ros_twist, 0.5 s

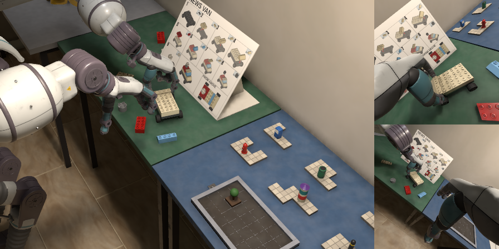R 342 -531 246, 0 0 -100, 100 0 0, 119, tips 21 -14 152, 30 130 154, 6 130 155. L 635 -316 60, -1 -2 -100, -92 40 0, 37, tips 21 -19 153, 21 -97 155, 9 -56 79. Camera -180 -1359 1103, 49 55 -67, 75 -66 2

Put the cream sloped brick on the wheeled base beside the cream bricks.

right_twist: {linear: {x: 0.000, y: 0.000, z: 0.000}, angular: {x: 0.00, y: 0.00, z: 0.00}}
right_gripper: {position: 0.119}
right_thumb: {thumb_x: 0.000, thumb_y: 0.000, thumb_z: 0.000}
right_index: {index_x: 0.000, index_y: 0.000, index_z: 0.000}
right_middle: {middle_x: 0.000, middle_y: 0.000, middle_z: 0.000}
left_twist: {linear: {x: -0.001, y: -0.003, z: -0.018}, angular: {x: 0.00, y: 0.00, z: 0.00}}
left_gripper: {position: 0.022}
left_thumb: {thumb_x: 0.000, thumb_y: 0.000, thumb_z: 0.000}
left_index: {index_x: 0.000, index_y: 0.000, index_z: 0.000}
left_middle: {middle_x: 0.000, middle_y: 0.000, middle_z: 0.000}
